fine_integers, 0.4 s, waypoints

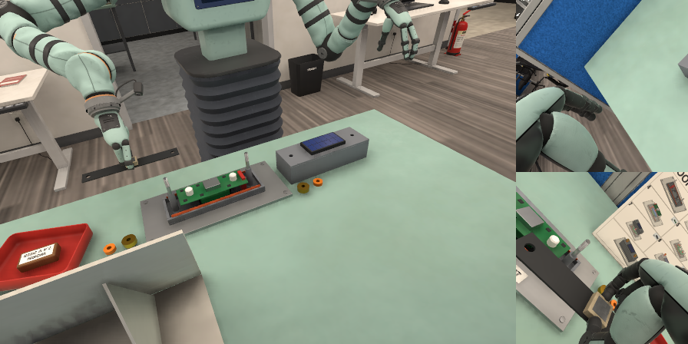R 421 -374 953, 0 0 -100, 100 -1 0, 11, tips 14 23 90, 15 56 91, 5 37 54. L 413 328 1055, 0 0 -100, -100 0 0, 81, tips 13 10 103, 18 -89 104, 3 -90 105. Base. Camera 1010 -301 1293, -75 27 -60, 40 91 -9
42057,-37402,95335,22335,22075,-49,1098,1432,2275,9030,1492,5589,9123,525,3675,5404,41306,32791,105463,22212,-22205,-39,8060,1271,1033,10331,1781,-8904,10426,344,-8952,10525,0,0,0

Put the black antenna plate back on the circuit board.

46545,-29427,96257,22293,22201,-106,0,1526,3269,8632,1639,4621,8700,525,3776,5272,41352,32800,105449,22198,-22198,-36,8060,1271,1033,10331,1782,-8904,10426,344,-8952,10525,9,0,-1
